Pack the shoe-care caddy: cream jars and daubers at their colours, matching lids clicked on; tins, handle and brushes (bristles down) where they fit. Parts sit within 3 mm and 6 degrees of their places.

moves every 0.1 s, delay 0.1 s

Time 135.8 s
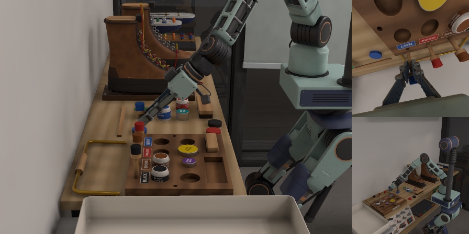C521 R480644617430572499502501400010e573532662

R500503501
hold
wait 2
R500501500
R500503500
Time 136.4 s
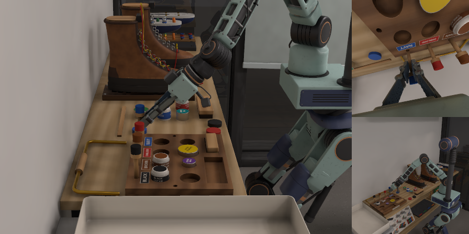C521 R480645617430572499502501400010e573533661

R500504500
R501504500
R501505500
R500505500
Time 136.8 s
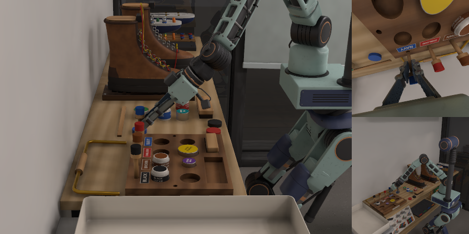C521 R480647617430572499502501400010e573533660

R500505500
R500505500
R500505500
R499505500
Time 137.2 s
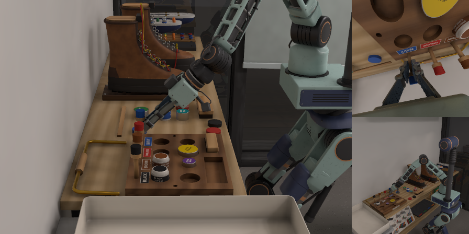C521 R480649617430572499502501400010e573535659

R500505500
R500504500
R500503500
hold
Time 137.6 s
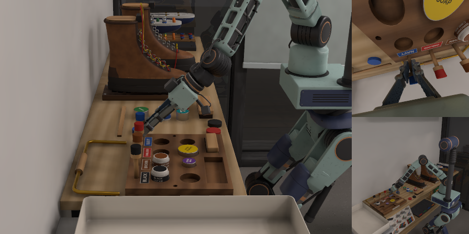C521 R480651617430572499502501400010e572536657

hold
hold
hold
hold
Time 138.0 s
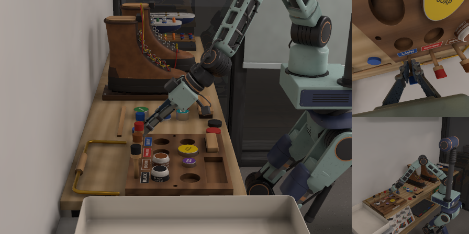C521 R480651617430571499502501400010e572536657

R500501500500500500522
R500500500
R503496500
R509490500500500500539
